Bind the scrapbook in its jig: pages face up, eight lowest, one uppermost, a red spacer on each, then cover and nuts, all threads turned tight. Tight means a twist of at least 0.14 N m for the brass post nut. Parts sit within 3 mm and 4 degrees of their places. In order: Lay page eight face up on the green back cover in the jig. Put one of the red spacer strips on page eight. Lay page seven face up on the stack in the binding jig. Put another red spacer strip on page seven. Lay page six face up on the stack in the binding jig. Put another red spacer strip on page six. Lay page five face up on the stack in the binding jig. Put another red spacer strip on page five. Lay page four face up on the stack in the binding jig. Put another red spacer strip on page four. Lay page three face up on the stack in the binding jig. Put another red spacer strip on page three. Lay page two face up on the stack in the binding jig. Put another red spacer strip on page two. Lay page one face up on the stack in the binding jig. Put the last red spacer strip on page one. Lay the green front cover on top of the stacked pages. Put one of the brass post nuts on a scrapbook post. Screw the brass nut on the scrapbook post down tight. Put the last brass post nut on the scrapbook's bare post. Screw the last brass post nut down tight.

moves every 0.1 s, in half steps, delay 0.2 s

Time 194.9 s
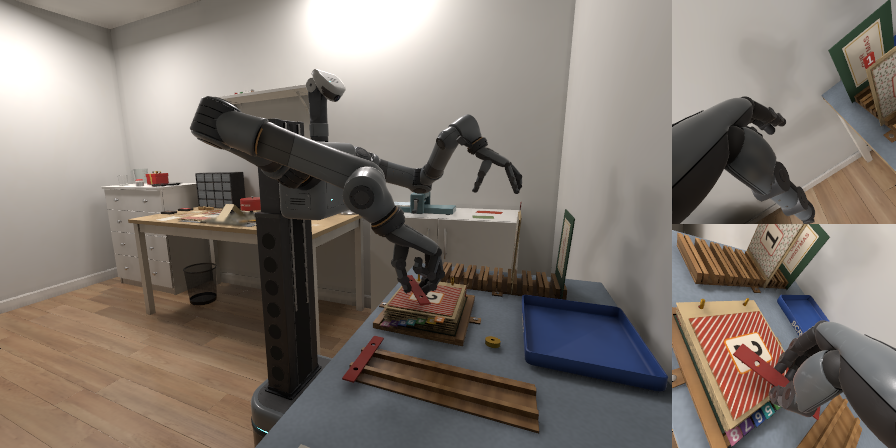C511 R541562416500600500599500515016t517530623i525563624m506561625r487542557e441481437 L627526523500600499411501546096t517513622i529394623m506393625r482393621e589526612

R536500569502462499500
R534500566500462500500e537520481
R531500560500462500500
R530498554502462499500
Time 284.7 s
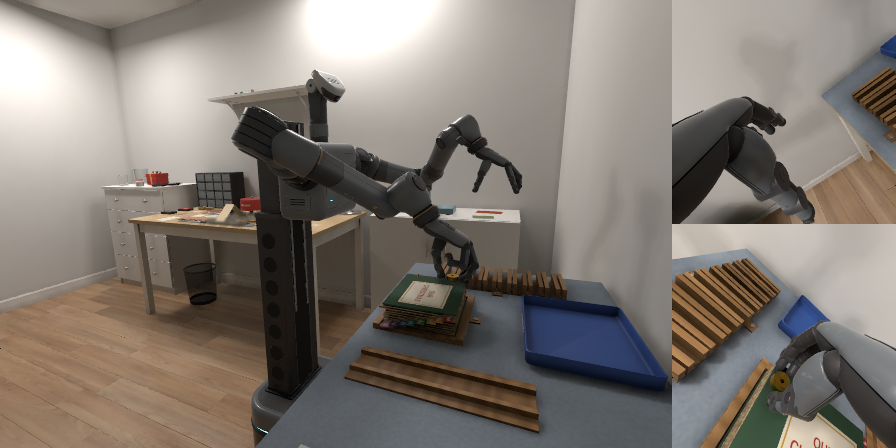C511 R567568442499600499598501478031t517523623i526570624m506570625r487540567e461485430 L627526523500600499411501546096t517513622i529394623m506393625r482393621e589526611

R499498498500442500500
R499500498500442500500
R500500500500442500500
R499500503500440500500e526516493
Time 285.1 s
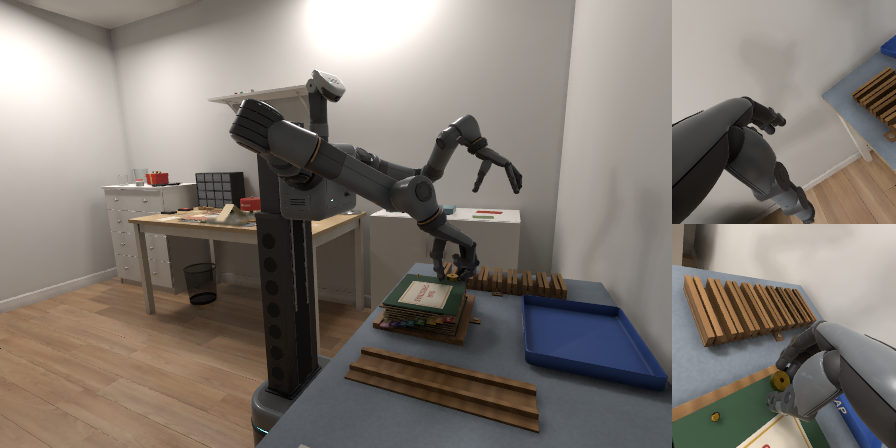C511 R567567442500600500597500524031t517523623i526570624m506570625r487540567e464482430 L627526523500600499411501546096t517513622i529394623m506393625r482393621e589526612

R499500503500438500500e527530491
R498500501503424501500
R498498501503406501500
R500498500502396499500
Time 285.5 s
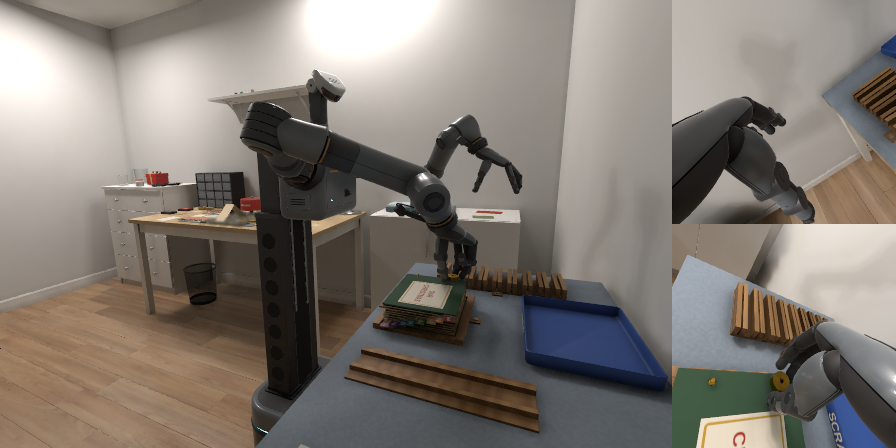C511 R567567442500600499581500559031t517523623i526570624m506570625r487540567e468485429 L627526523500600499411501546096t517513622i529394623m506393625r482393621e589526612

R502500499500392500500
R502500499498392501500e597530513
R499500498498394501500
R499500498498394501500e588512527
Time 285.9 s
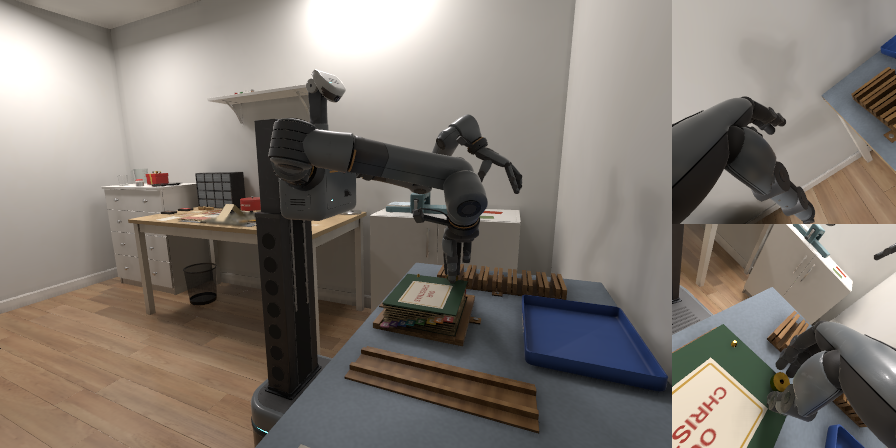C511 R567567442501600500511500599031t517523623i526570624m506570625r487540567e488494429 L627526523500600499411501546096t517513622i529394623m506393625r482393621e589526612

R499502498498392501500e581506530
R501500497498392501500
R500500496496398502500e550500526
R501498497496428502500
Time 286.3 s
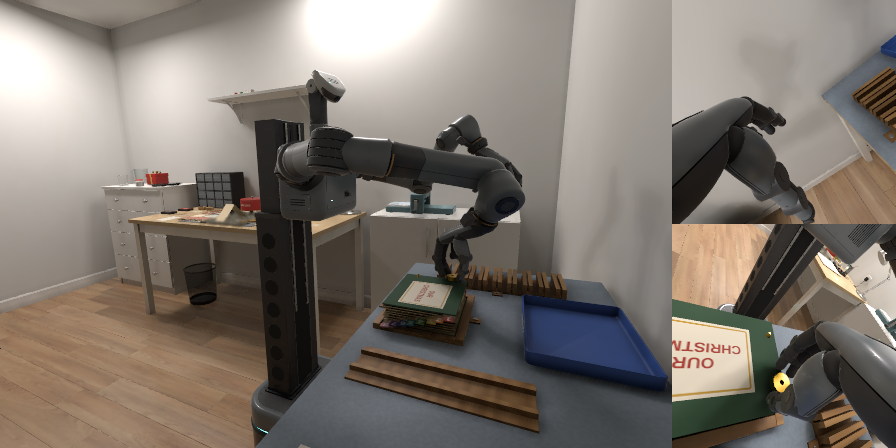C511 R567567442501600501437500578031t517523623i526570624m506570625r487540567e503497434 L627526523500600499411501546096t517513622i529394623m506393625r482393621e589526612

R501498497496468502500
hold
R499500498
Rt500501500m500498500
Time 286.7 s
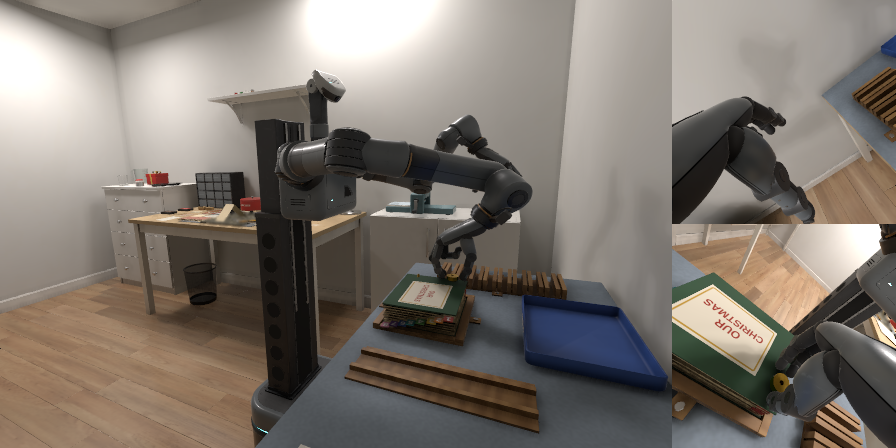C511 R567567442500600501411499546031t517523623i526570624m506570625r487540567e508497437 L627527524500600499411501546096t517513622i529394623m506393625r482393621e589527612

Rt500504500i500496500m500495500
Rm500495500
Rt499504500m500495500
Rt499504500i500496500
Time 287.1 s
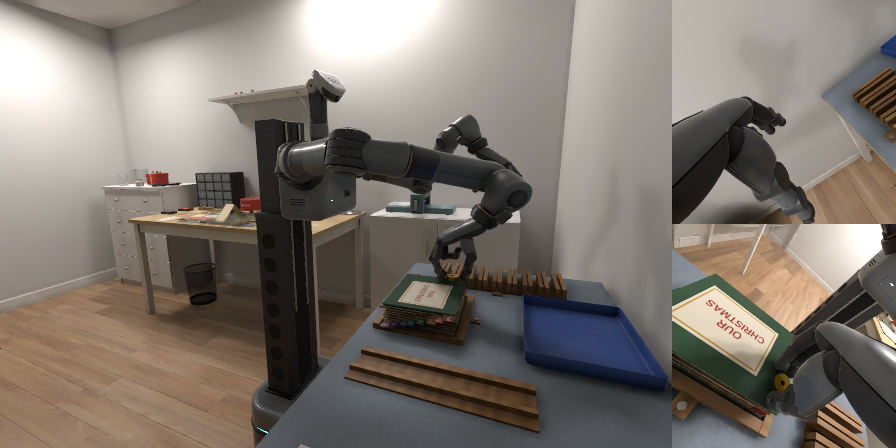C511 R567567442500600500411500545026t517525623i525568624m506567625r487540567e508497437 L627526523500600499411501546096t517513622i529394623m506393625r482393621e589527611

Rm500500499
Rt500498500i500496500m500500499
Rt500498500i500496500
Ri500496500
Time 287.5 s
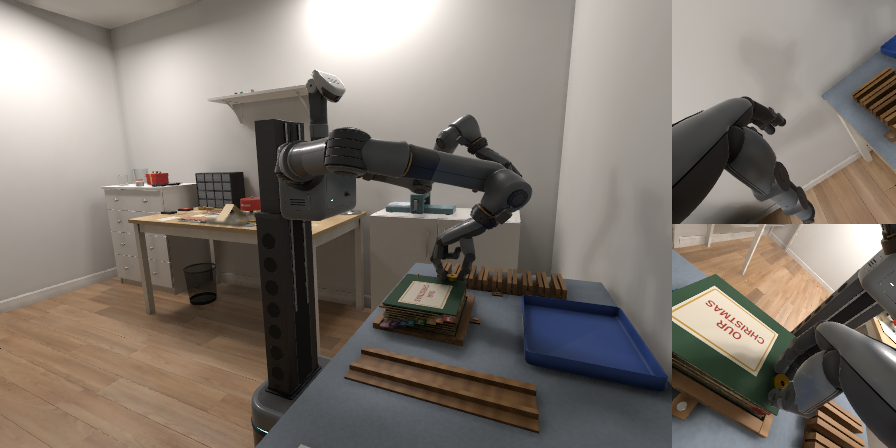C511 R567567442500600500411500546021t517528624i525564624m506566625r487540567e508497437 L627526523500600499411501546096t517513622i529394623m506393625r482393621e589527611

Rt500504500i500500499
Rt501509498i500498499m500496499r500500498
Rt501513497i500497499m500495498r500500497
R500500500500504500500t501509498
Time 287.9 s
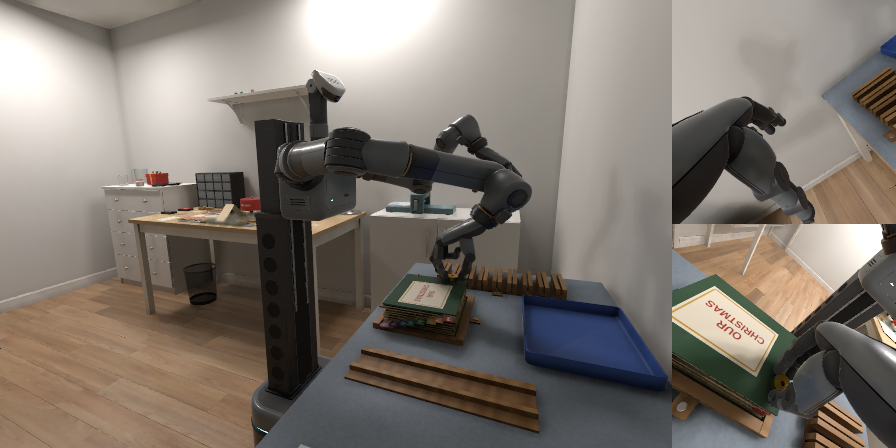C511 R567567441500600500411500546020t517528624i525562624m506566624r487540567e508497437 L627526523500600499411501546096t517513622i529394623m506393625r482393621e589527611

R498500501500536500500i500496499r500500497
R498500501499576498500r500500497e468498483
R498500501499600498500r500500497
R498500501500606500500e439488473
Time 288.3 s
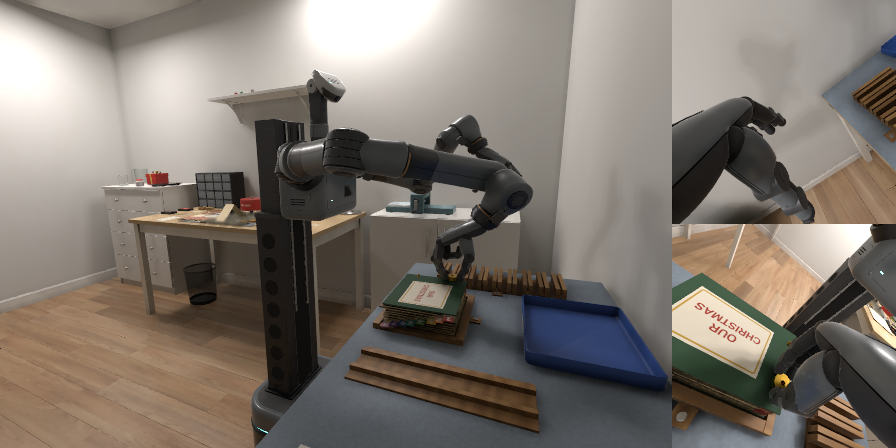C511 R567567442500600499427500568018t517529623i525562624m506565624r487540563e505497435 L627526523500600499411501546096t517513622i529394623m506393625r482393621e589526612

R499500503502606499500t501510497i500495498m500494498r500500497
R501500502502606499500t501511497e420478476
R501500502500606500500t501512497i500494498m500493498r500501497
R500500500500606500500
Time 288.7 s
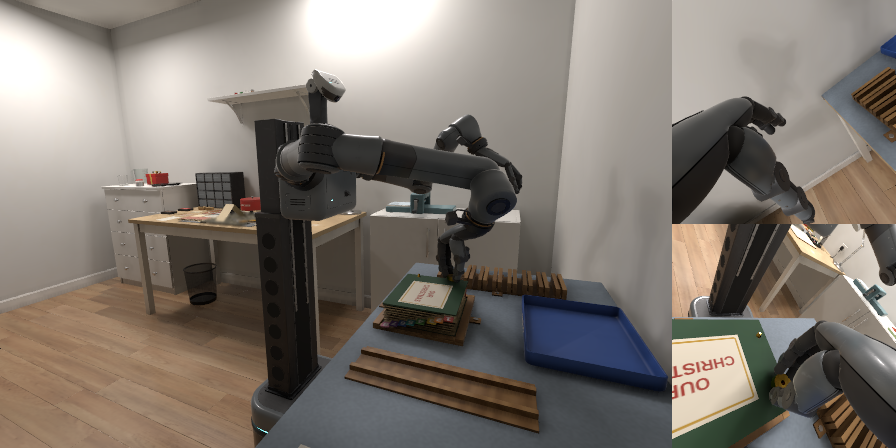C511 R567567442500600500497500600018t516530623i525562624m506565624r487540559e490493430 L627526523500600499411501546096t517513622i529394623m506393625r482393621e589527611

R498500501500604500500e410468495
R500500500500602500500r500501499
R500502500499590498500e441460508
R499500498499572498500e461460511
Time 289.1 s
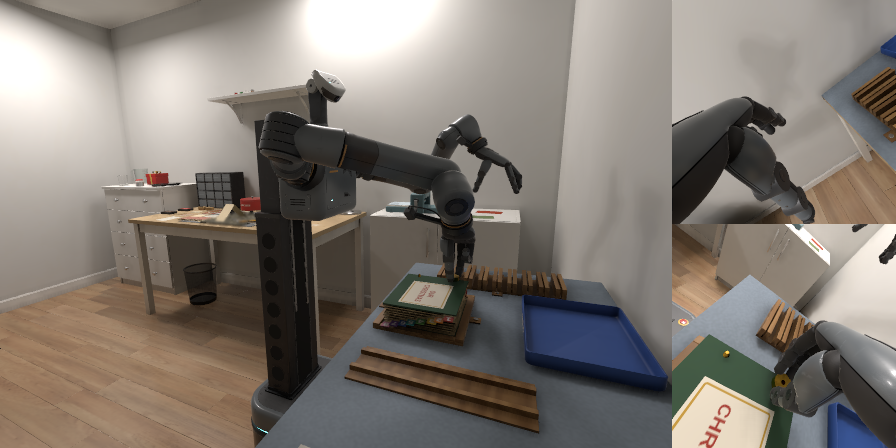C511 R567567442499600500567501574017t516530623i525562624m506565624r487542557e472487428 L627526524500600499411501546096t517513622i529394623m506393625r482393621e589526612

R500500496500562500500e474464511
R500502496498558501500
R500502496497556499500
R498502496497554499500
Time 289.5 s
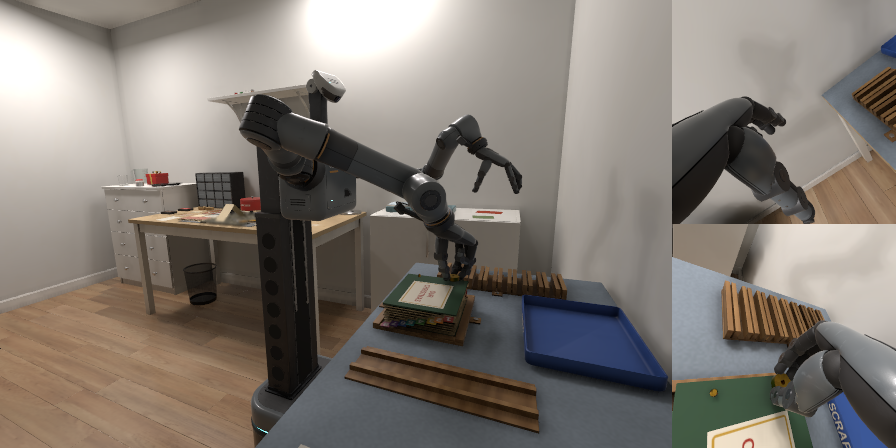C511 R567567443499600500594501533017t516530623i525562624m506565624r487542557e466480431 L627526524500600499411501546096t517513622i529394623m506393625r482393621e589526612

R499502498500554500500
R498502496498558501500
R500500496498570501500
R500500496497584499500
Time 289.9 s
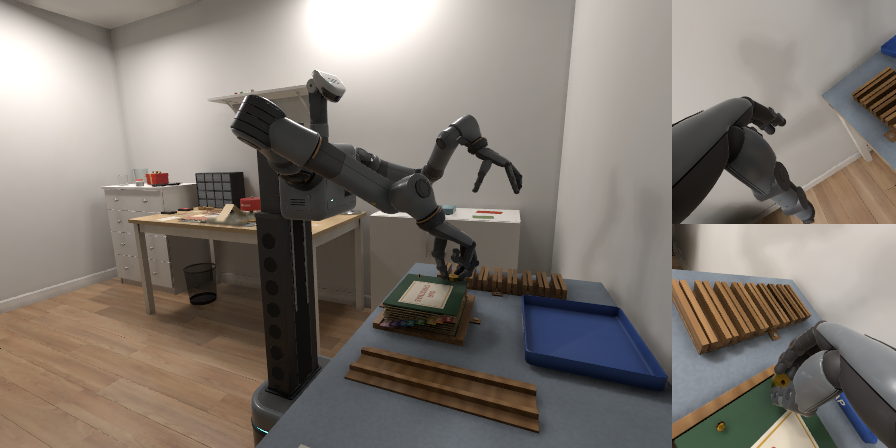C511 R568567443500600501600501493017t516531623i525562624m506565625r487542557e462482430 L627527523500600499411501546096t517513622i529394623m506393625r482393621e589526612

R500502496497594499500e543504496
R501502493498602501500
R501500493498606501500
R499500494496606502500
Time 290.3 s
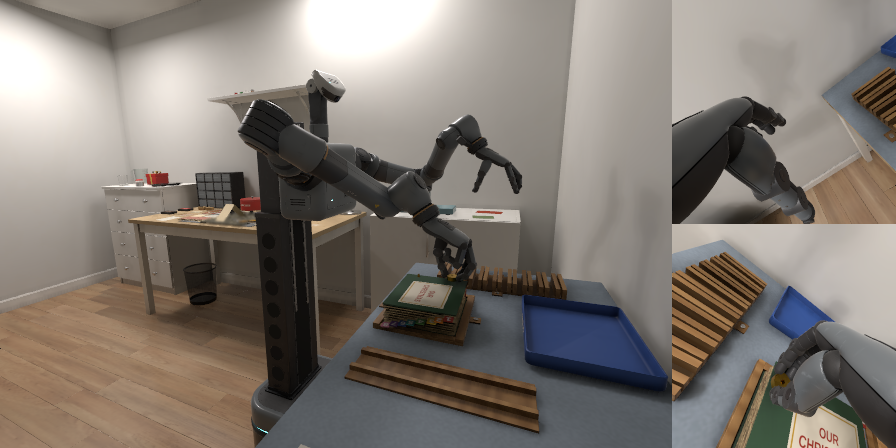C511 R568567443500600501580500440017t517530623i525562624m506565624r487542557e466484429 L627526523500600499411501546096t517513622i529394623m506393625r482393621e589527611

R499500494496606502500e599502514
R496500493498606501500
R496500493498606501500e584502524
R495500496499606503500t501511497i500496499m500496498r500501499
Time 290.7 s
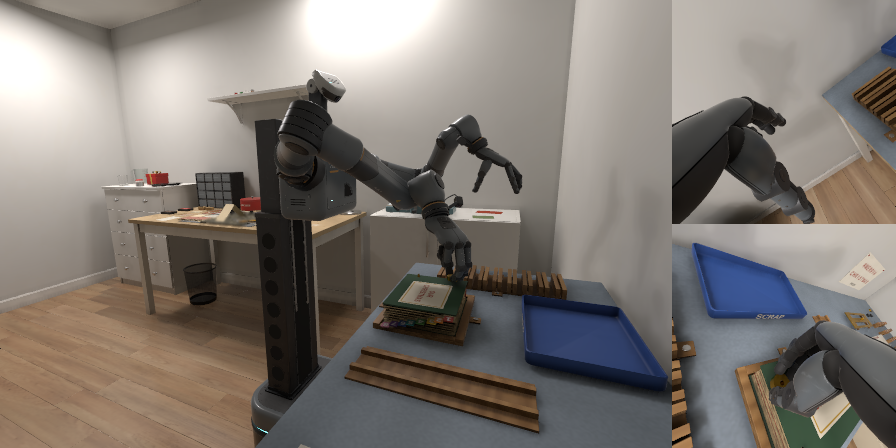C511 R568567442501600500514500401017t517529624i525561624m506564624r487542557e486484431 L627526524500600499411501546096t517513622i529394623m506393625r482393621e589526612

R496500497499576503500t500506499i500498500m500499500
R496500497499532503500t500501500i500501500m500501500r500499500
Rt500499500i500501500m500501500r500499501
Rt500499500i500502500m500502500
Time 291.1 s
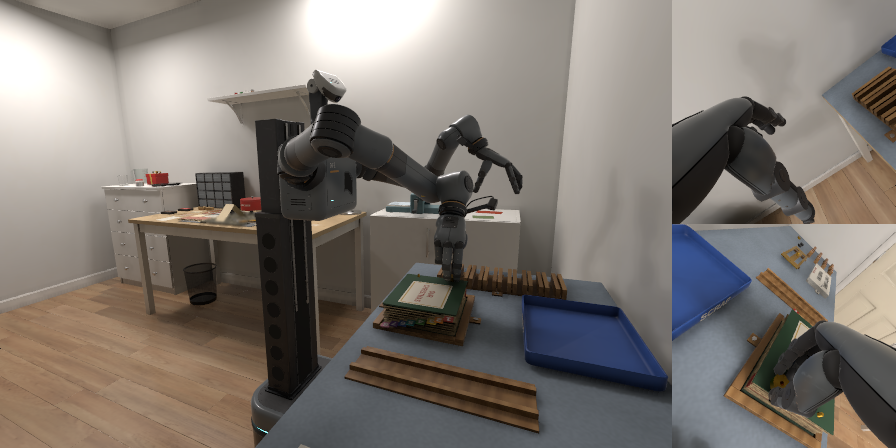C511 R568567442500600500452500412019t517527624i525561624m506564624r486543556e501486435 L627527523500600499411501546096t517513622i529394623m506393625r482393621e589526611

Rt500499499i500503500m500503500
R500502500t500498499i500504500m500505500
Rt500498499i500505500r500499504
Ri500505501r500498506
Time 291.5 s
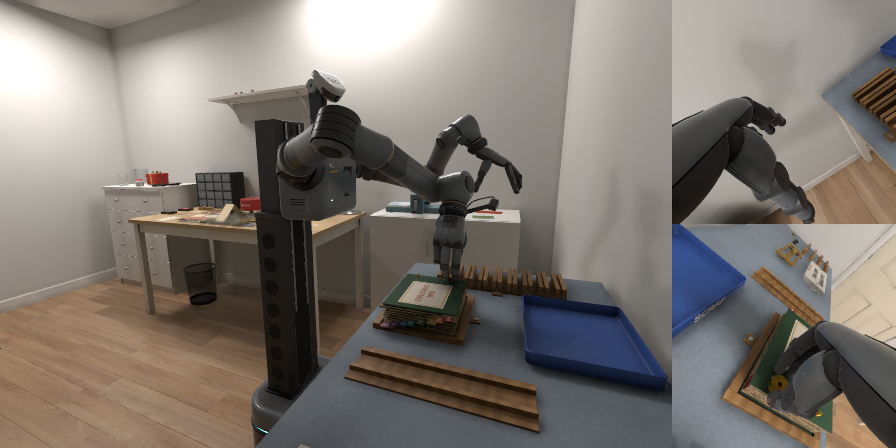C511 R568567442500600500452499412025t517524624i525565624m506567624r487542557e501486435 L627526523500600499411501546096t517513622i529394623m506393625r482393621e589526611

Rr500498506
Rr500500505
R500500500502468499500i500501500r500500504
R500500500502426499500t500500501
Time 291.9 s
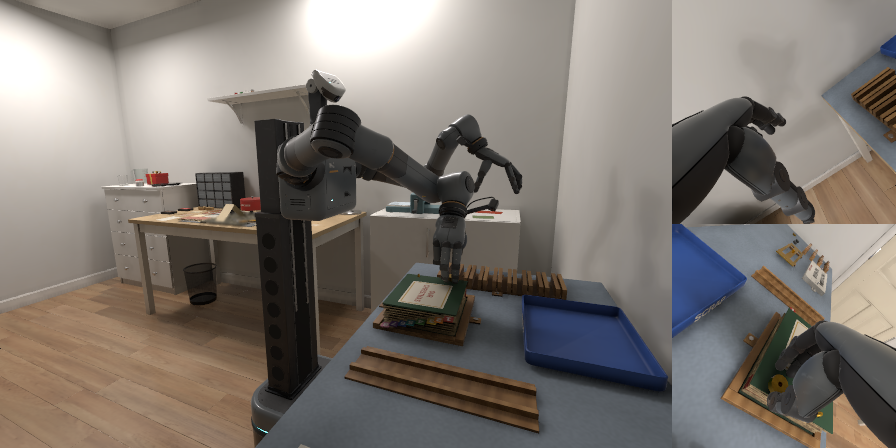C511 R568567442500600500452500412030t517523623i526569625m506569624r487540564e501486435 L627526523500600499411501546096t517513622i529394623m506393625r482393621e589526611

R498500501500402500500e430486478
R497498504501394497500
R499498503502394499500t500501500
R499500503502394499500e402498485
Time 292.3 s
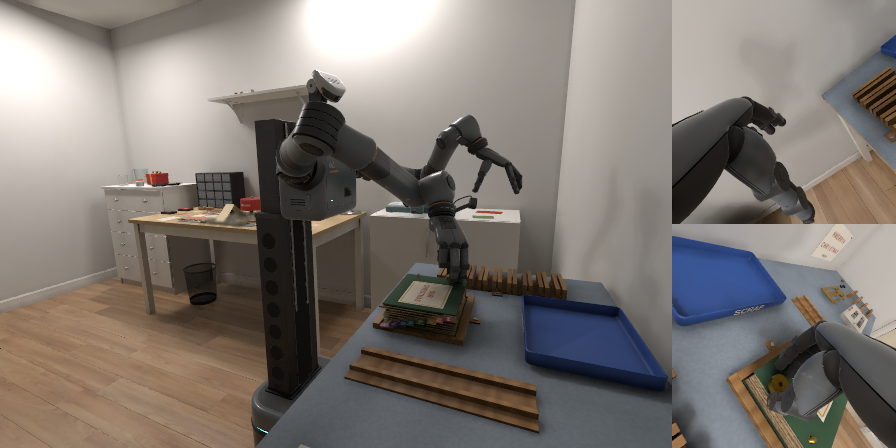C511 R568567442500600500505500400031t517523624i526570625m506569624r487540566e493485432 L627526523500600499411501546096t517513622i529394623m506393625r482393621e589527611

R499500503502394499500
R498500501501392497500
R497500499501396497500
R497500499502404499500e454486508
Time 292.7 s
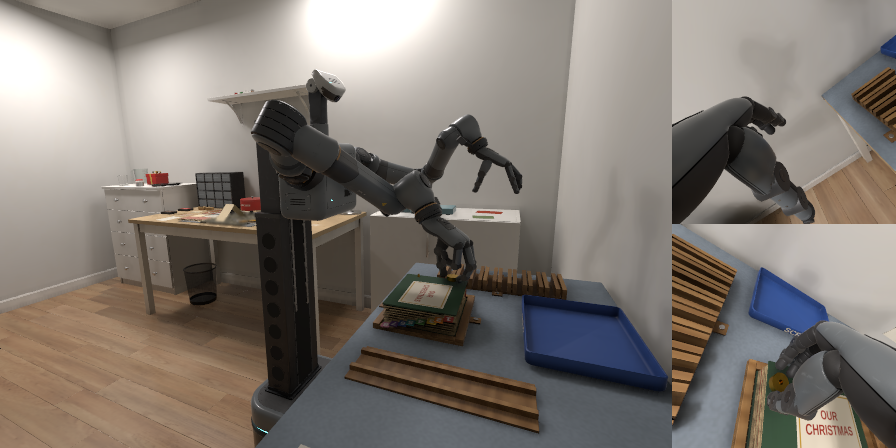C511 R568567442499600500581501441030t517523624i526570625m506569624r487540566e468484429 L627526523500600499411501546096t517513622i529394623m506393625r482393621e589526612

R499500498502412499500
R502498499502428499500e499476507
R499498498502442499500
R501498497500448500500
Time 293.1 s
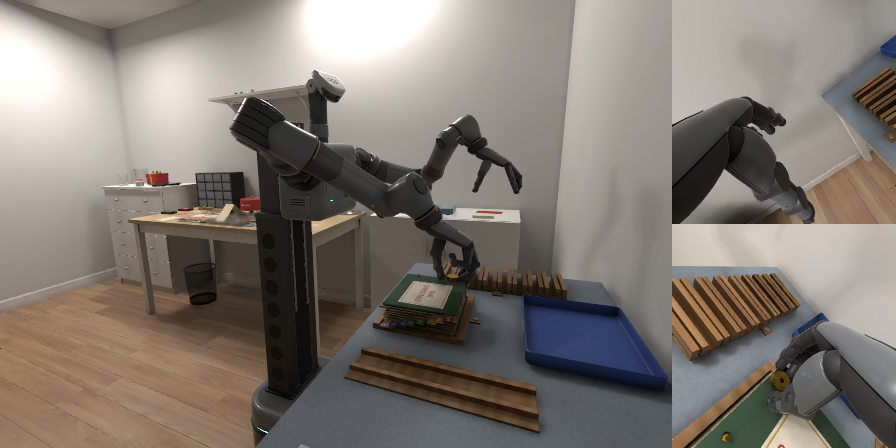C511 R567568442499600500600501500030t517523624i526570625m506569624r487540566e463481431 L627526523500600499411501546096t517513622i529394623m506393625r482393621e589527611

R499500498500446500500
R500500500500444500500e517514494
R499500503500442500500e512532489
R496502502500440500500e519538488
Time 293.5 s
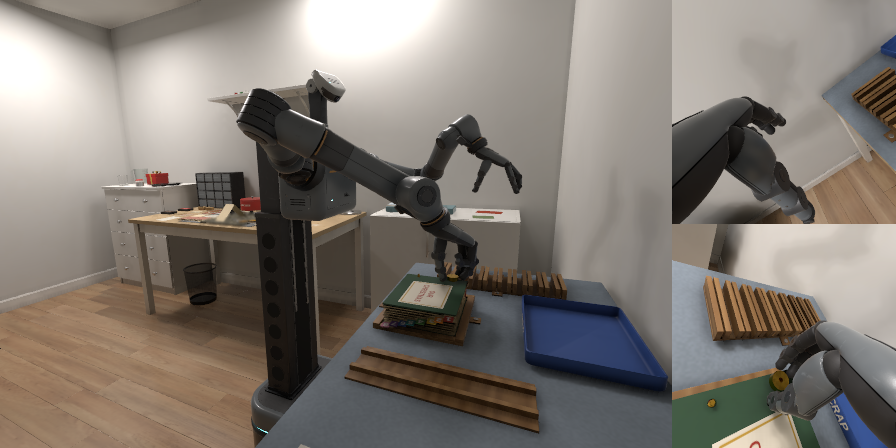C511 R567567442500600500592500539030t517523624i526570625m506569624r487540566e466479431 L627526523500600499411501546096t517513622i529394623m506393625r482393621e589526612

R498500501500426500500
R500498500501408502500
R501498502503398501500
R500500500502394499500
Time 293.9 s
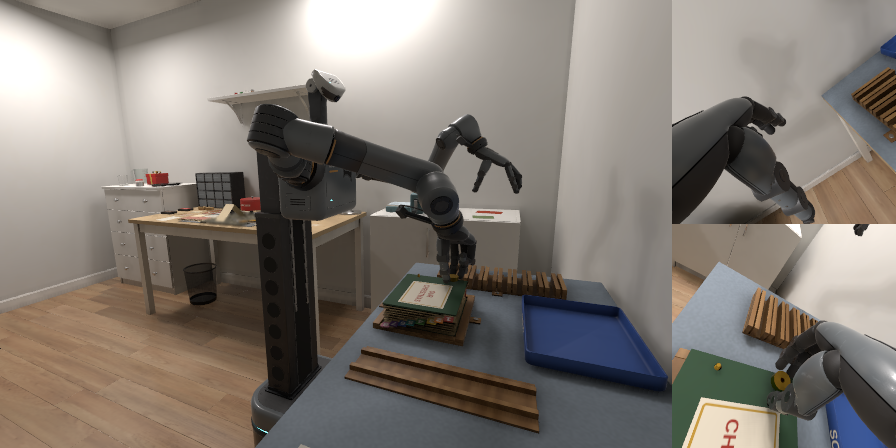C511 R567567442500600499559501581030t517523624i526570625m506569624r487540566e474487428 L626526523501600499411501546096t517513622i529394623m506393625r482393621e589526612

R499502498500394500500e594528512
R499500498498392501500
R501498497498394501500
R501500497498392501500e581510530
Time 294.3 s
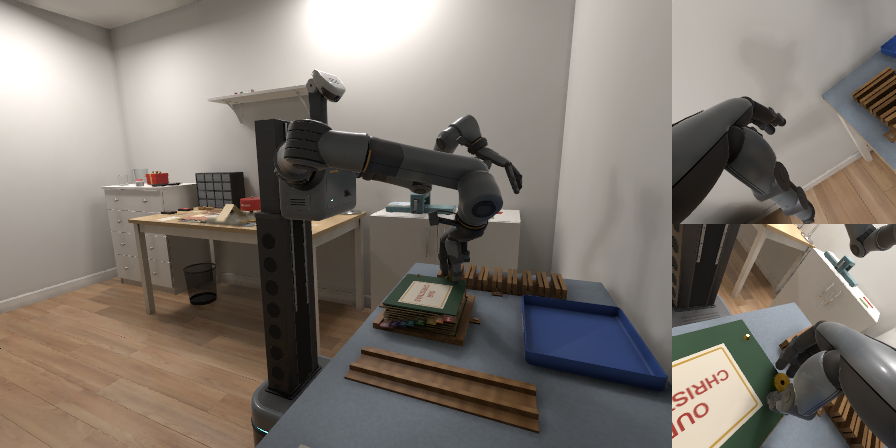C511 R567567442501600501485500599030t517523624i526570625m506569624r487540566e492494430 L627526523500600499411501546096t517513622i529394623m506393625r482393621e589526612

R501502497496392502500e571498533
R501500497496394502500
R501500497496426502500
R501498497496468500500
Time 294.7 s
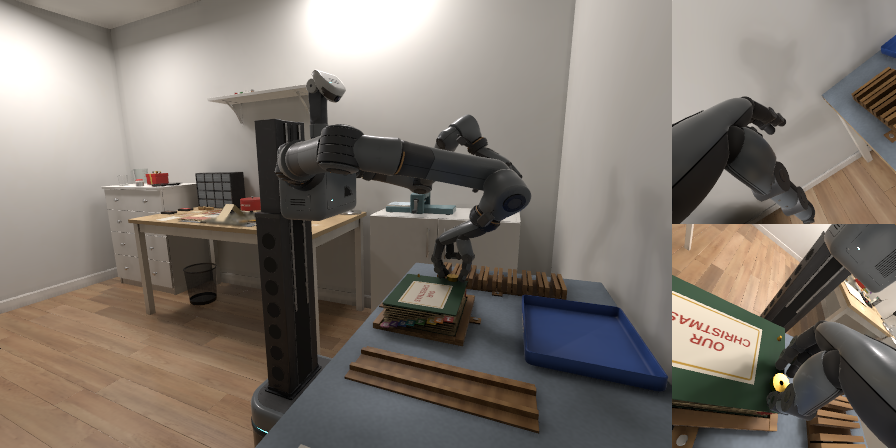C511 R567568442500600501419499558030t517523624i526570625m506569624r487540566e506496436 L627526523500600499411501546096t517513622i529394623m506393625r482393621e589526612

R498498496497492499500e504490503
hold
R499500498498500501500
hold
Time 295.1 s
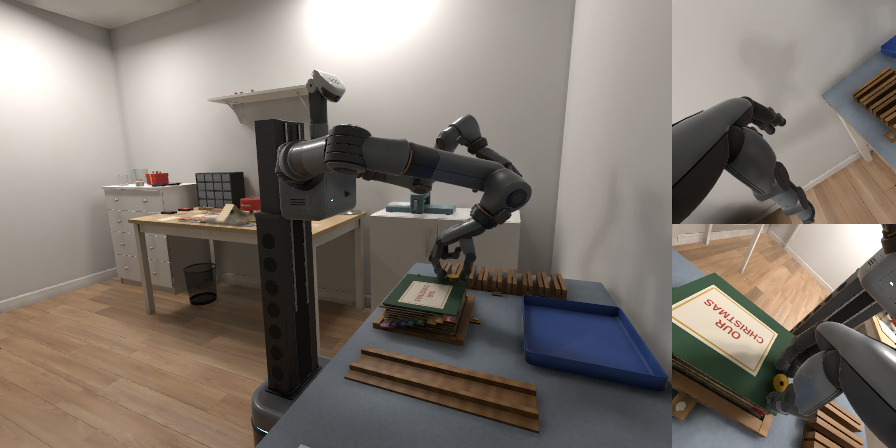C511 R567567442500600501411500546030t517523624i526570625m506569624r487540566e508495437 L627526523500600499411501546096t517513622i529394623m506393625r482393621e589526612

R503500501
Rt500502500i500498500
Rt500506500i499494500m500496501
hold
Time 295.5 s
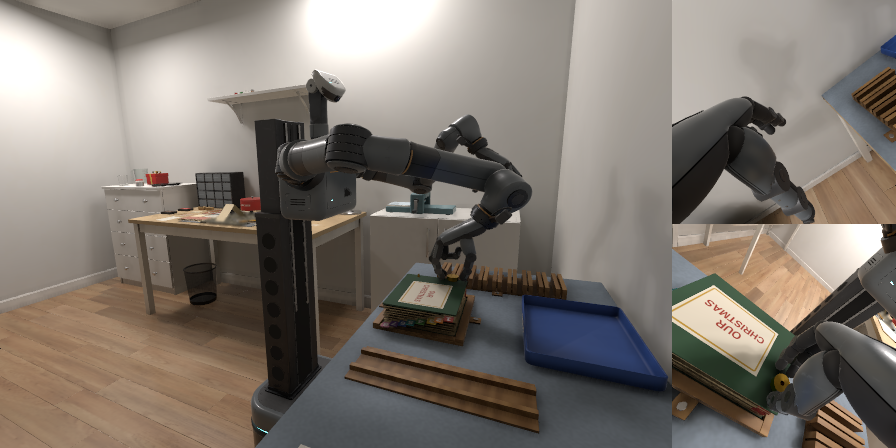C511 R567567442500600500411500546030t517524624i526570625m506569624r487540566e508495437 L627526523500600499411501546096t517513622i529394623m506393625r482393621e589526611

Rt500505500i499494500m500495500
Rt500501500i499494500m500494500
Ri499494500m500499500
Rt500506499i500498499m500498499
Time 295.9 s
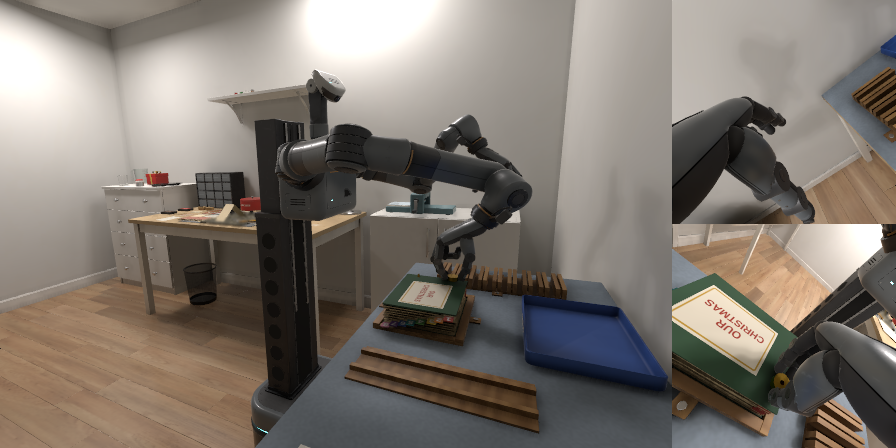C511 R567567442500600500411500546020t517528624i525563625m506565625r487540566e508495437 L627526523500600499411501546096t517513622i529394623m506393625r482393621e589526611

Rt501512497i500497498m500496498r500500498
Rt501513497i500496498m500495498r500500497
R500502500500530500500t501510497
R498500501500574500500t501511497i500494498m500494497r500500497
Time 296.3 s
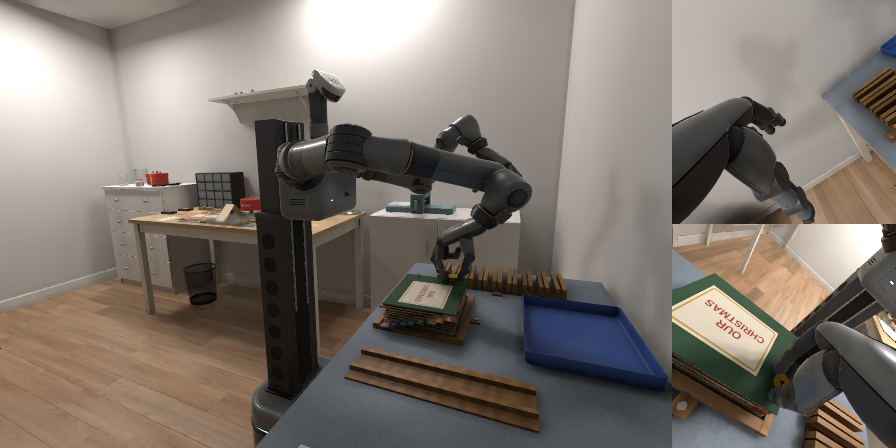C511 R567567442500600500411500546018t517530624i525563625m506565625r487540565e508495437 L627527523500600499411501546096t517513622i529394623m506393625r482393621e589526611

R496500502500600500500r500500497e456496476
R498500501500604500500m500494498
R499500503500606500500t502512497r500500497e427484472
R499500503500606500500t502514496i499493498m500493498
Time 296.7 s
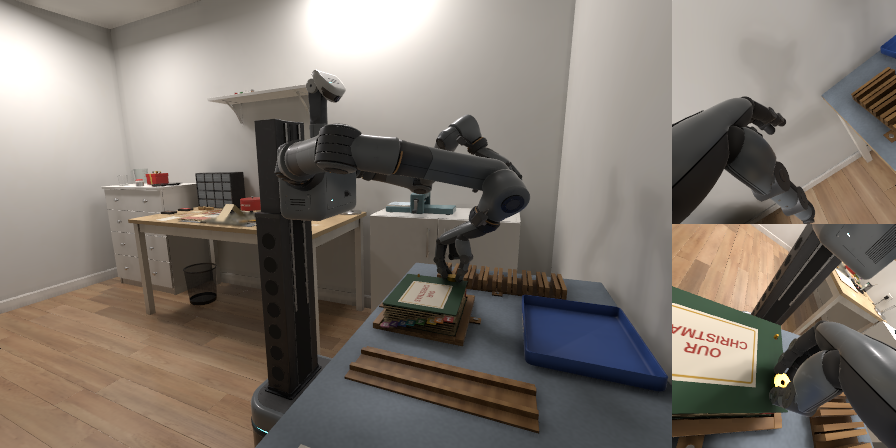C511 R567568442500600499448500585017t516530624i525562624m506565624r487540562e503495434 L627527523500600499411501546096t517513622i529394623m506393625r482393621e589527612

R499500503502608499500r500501497e413472480
R501500502499606498500
R501500502499606498500r500501498
R500500500500604500500r500501499
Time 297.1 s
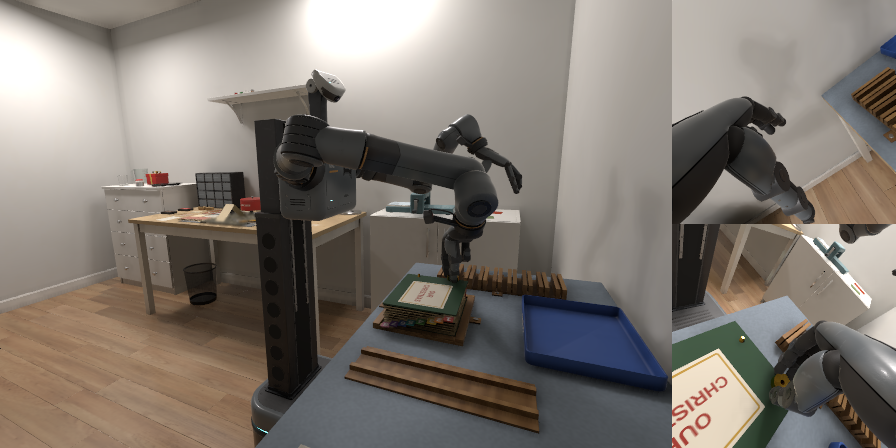C511 R567568442499600499534501594017t517530623i525562624m506564625r487541558e481489429 L627526523500600499411501546096t517513622i529394623m506393625r482393621e589526611

R502502499500592500500e438464507
R502502499499574498500
R501500497499564498500r500501499
R501502497500560500500
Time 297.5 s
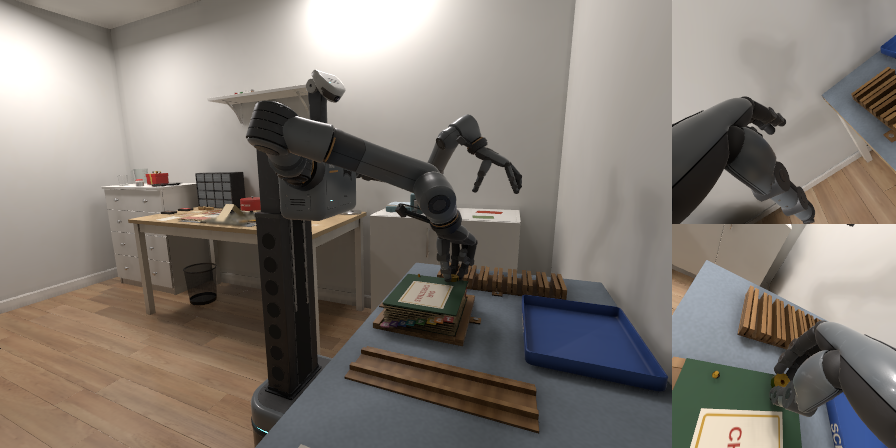C511 R567567442499600499585501553017t517530623i525562625m506564625r487542557e468482430 L627526524500600499411501546096t517513622i529394623m506393625r482393621e589527612

R501502497500556500500e482488505
R501500497500556500500
R502500499500556500500
R501502497500558500500
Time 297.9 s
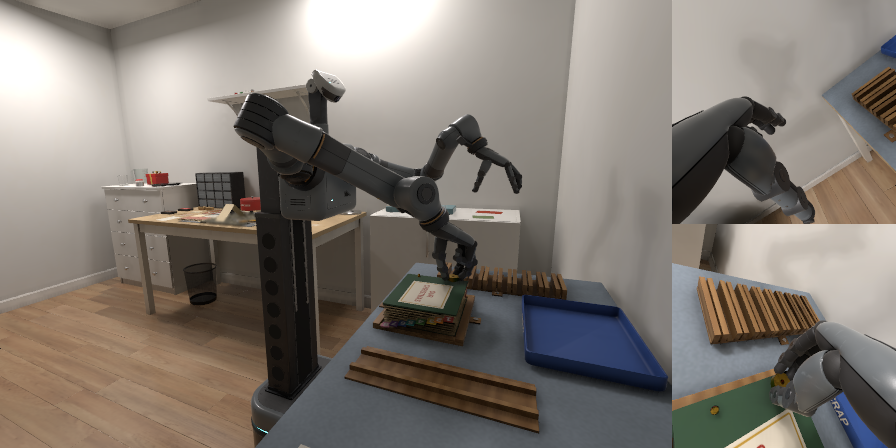C511 R567567443499600500599501513017t517530623i525563625m506564625r486543556e463480431 L627526524500600499411501546096t517513622i529394623m506393625r482393621e589526612

R501500497499570498500
R501500497497586499500e522510495
R501502497498596501500
R502500495500602500500
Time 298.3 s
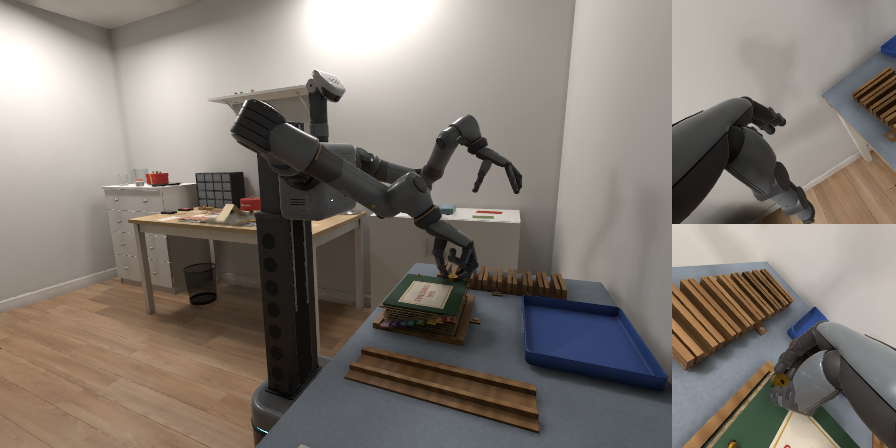C511 R568567443500600500593500463017t517531623i525563625m506564625r486543556e464483430 L627526523500600499411501546096t517513622i529394623m506393625r482393621e589526612

R502500495500606500500e584502502
R500500496498606501500
R499500494496608502500e600500516
R497500495498608501500
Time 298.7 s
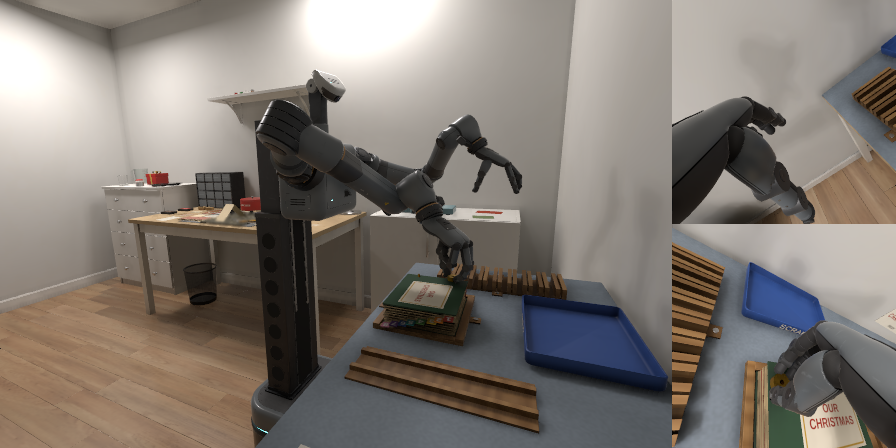C511 R568567443500600501541501409017t517530623i525562625m506564625r486543556e481484430 L627526524500600499411501546096t517513622i529394623m506393625r482393621e589526612

R497500495498606501500e584506524
R497500495498604501500t501512497i500494499m500495498
R496500497498570501500t501505499i500498499m500498499
R497500499499530503500t501500500i500501500m500501500
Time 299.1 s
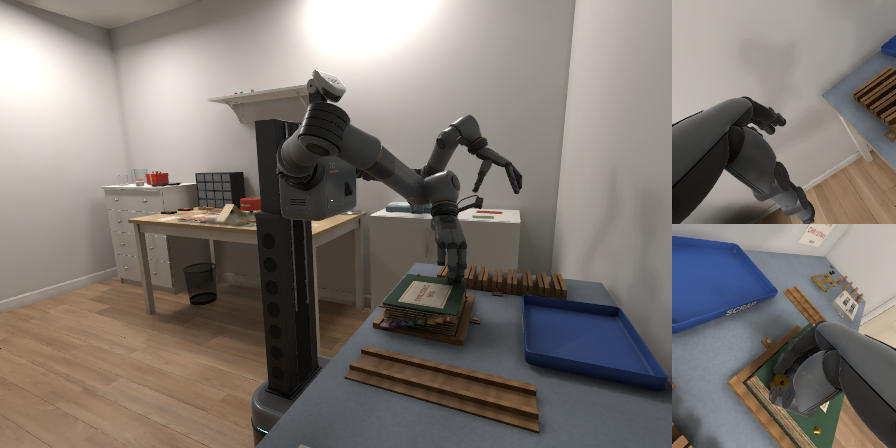C511 R568568442501600501474501403017t517529624i525562624m506563625r486543556e495485433 L627526524500600499411501546096t517513622i529394623m506393625r482393621e589526612

Rt500499500i500502500m500501500
Rt500499500i500502500m500502500
Rt500499500i500502500m500503500
Rt500497500i500505500m500505500r500500501
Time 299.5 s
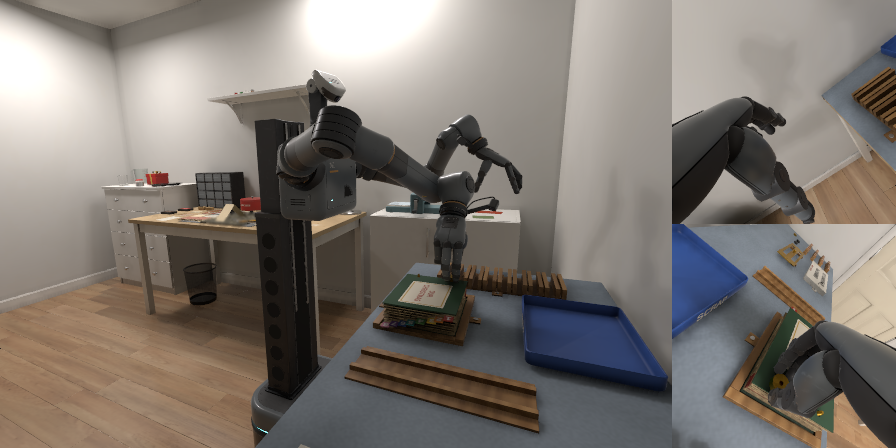C511 R568568442500600500453500412022t517526624i525564625m506565625r486543556e501486435 L627526523500600499411501546096t517513622i529394623m506393625r482393621e589526611

Rt500496499i501506500r500499505
Rr500497506
Rt500499500i500502500r500498507
R500498500500498500500r500499505
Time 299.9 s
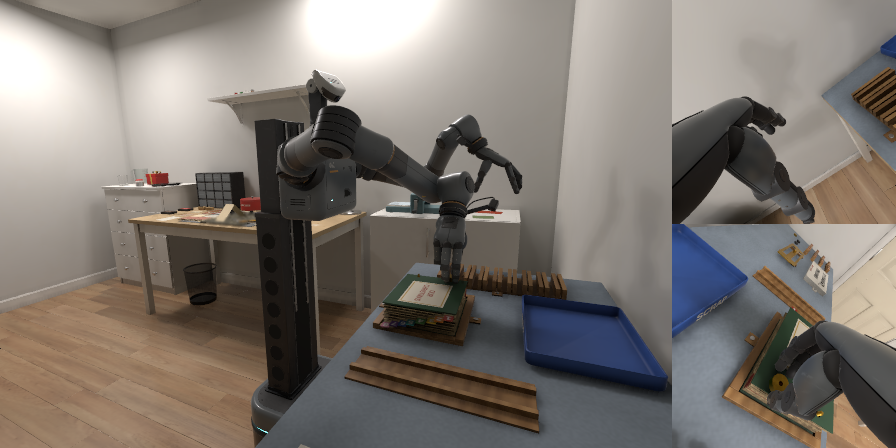C511 R568568442500600500453500412030t517523623i526570625m506569625r487541560e501486435 L627526523500600499411501546096t517513622i529394623m506393625r482393621e589526611

R500500500500462500500r500500504
R500500500502418499500e445486481
R498500501502394499500
R496498502501386497500r500500501
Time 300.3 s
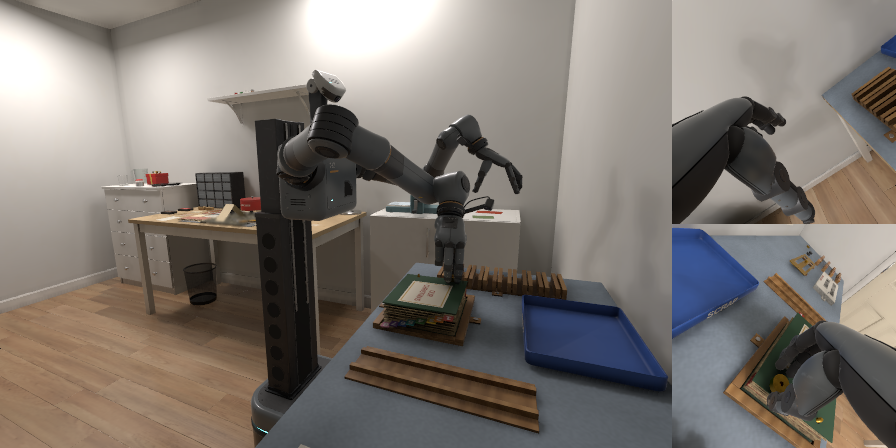C511 R568568442499600500480500402031t517523624i526570625m506570625r487540566e496485433 L627527523500600499411500546096t517513622i529394623m506393625r482393621e589526612

R497500504501386497500e398494481
R499500503502386499500
R499500503502386499500
R498500501502388499500
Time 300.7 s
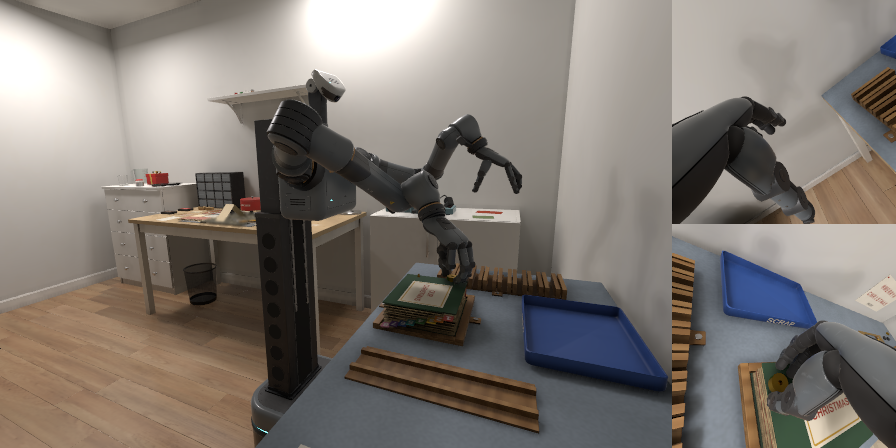C511 R568568442500600500551500414031t517523624i526570625m506570625r487540567e481484430 L627526523500600499411501546096t517513622i529394623m506393625r482393621e589526612

R497500499501400497500
R499500498501416497500e471482508
R500500500502428499500
R502498499502436499500
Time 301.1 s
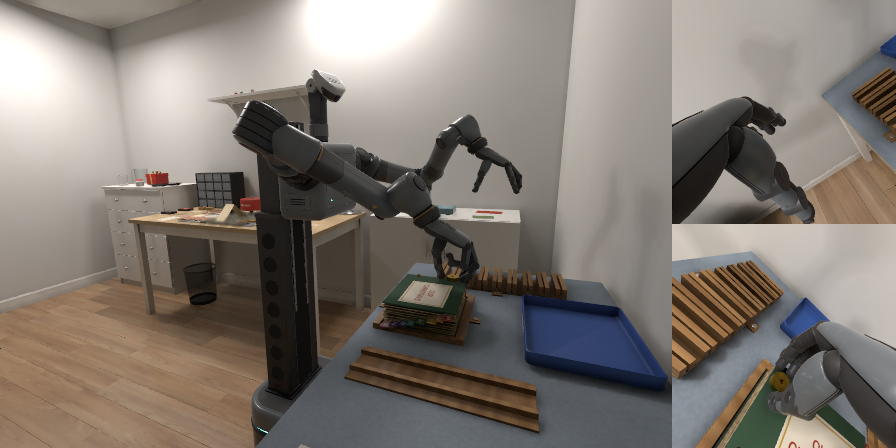C511 R567568442499600500598501480031t517523624i526570625m506570625r487540567e463482430 L626526523500600499411501546096t517513622i529394623m506393625r482393621e589527611

R499498498500442500500
R498498496500446500500
R497500499500446500500e519502497
R499500503500442500500e520522492
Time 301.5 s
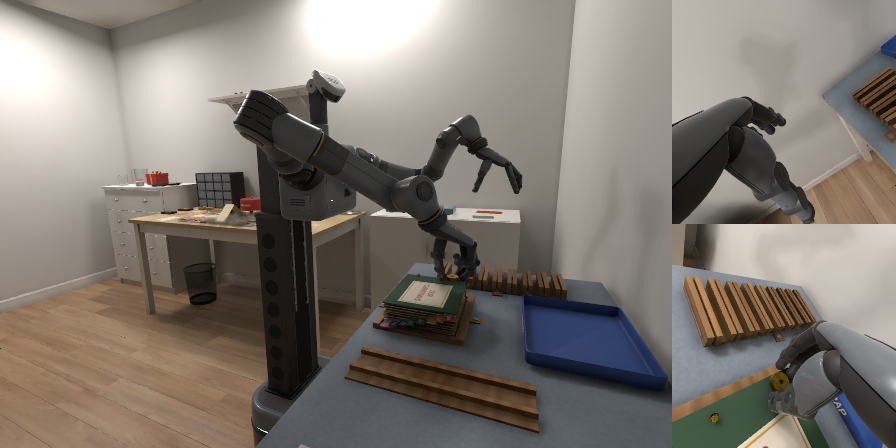C511 R567568442500600500597500524031t517523624i526570625m506570625r487540567e465478431 L627526523500600499411501546096t517513622i529394623m506393625r482393621e589527611

R499502503501434502500e523538488
R499500503501424502500
R498500501502414499500
R500498500502402499500
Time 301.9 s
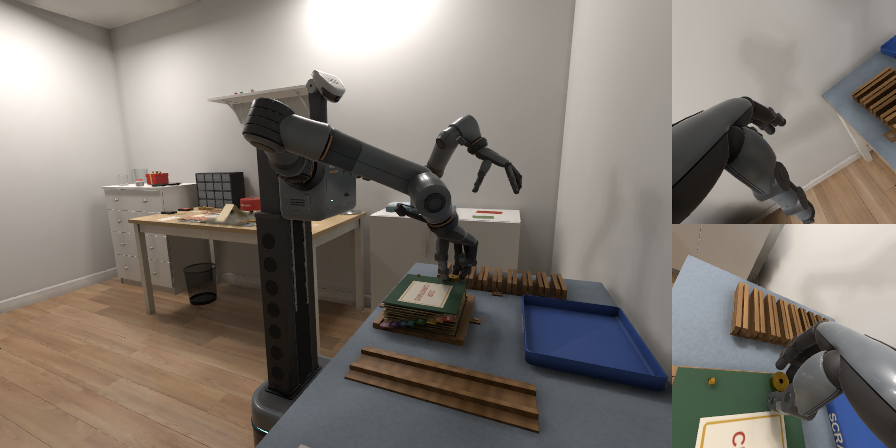C511 R567568442500600499575501566031t517523624i526570625m506570625r487540567e470484429 L627526523500600499411501546096t517513622i529394623m506393625r482393621e589527611

R500500500501392502500
R500500500501386502500
R499502498500386500500e595528518
R499500498498386501500
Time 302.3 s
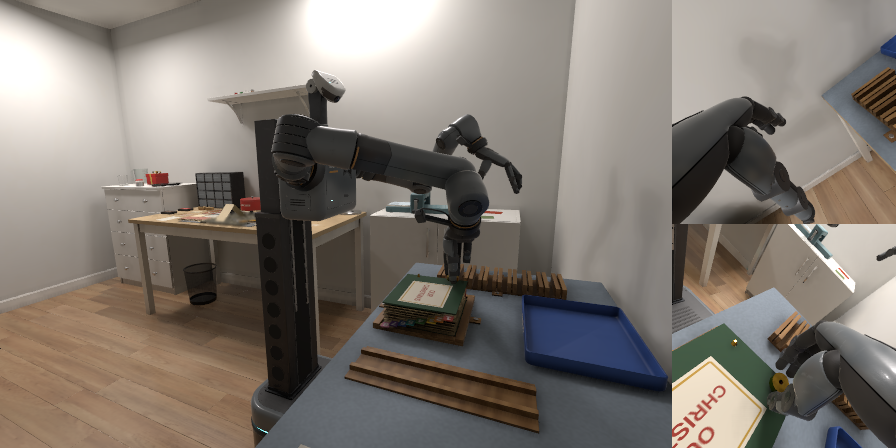C511 R567567442501600500508500600031t517523624i526570625m506570625r487540567e487492429 L627526523500600499411501546096t517513622i529394623m506393625r482393621e589527611

R499500498496386502500e585508533
R499500498496386502500
R501500497498386501500e556500530
R500500496498386501500
